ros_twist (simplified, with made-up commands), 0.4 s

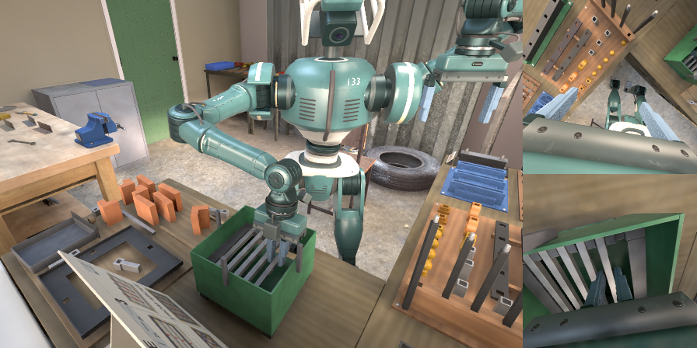R 496 -120 93, 13 -5 -99, 41 91 1, 17. L 339 241 395, 0 0 -100, 0 -100 0, 110. Base. Camera 972 -78 574, -87 -14 -48, -14 99 -2

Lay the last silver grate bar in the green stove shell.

right_twist: {linear: {x: 0.000, y: 0.000, z: 0.111}, angular: {x: 0.00, y: 0.00, z: 0.00}}
right_gripper: {position: 0.017}
left_twist: {linear: {x: 0.000, y: 0.000, z: 0.000}, angular: {x: 0.00, y: 0.00, z: 0.00}}
left_gripper: {position: 0.110}
cmd_vel: {linear: {x: 0.000, y: 0.000}, angular: {z: 0.000}}
